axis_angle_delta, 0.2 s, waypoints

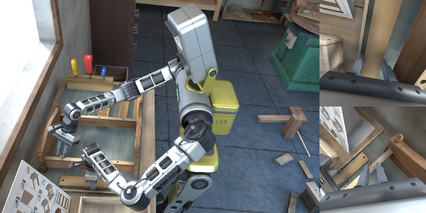R 589 87 129, 24 38 -89, 86 -52 1, 20. L 442 157 29, 0 1 -100, -2 -100 -1, 49. Base. Camera 285 884 1166, -9 -74 -67, -99 2 11

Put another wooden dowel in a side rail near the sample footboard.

right position: 0.1 -0.1 0.8; rotation: 0.80 -0.56 0.21 0.1
left position: 0.0 0.0 0.0; rotation: 0.67 -0.73 -0.17 0.1; gripper: 3.9
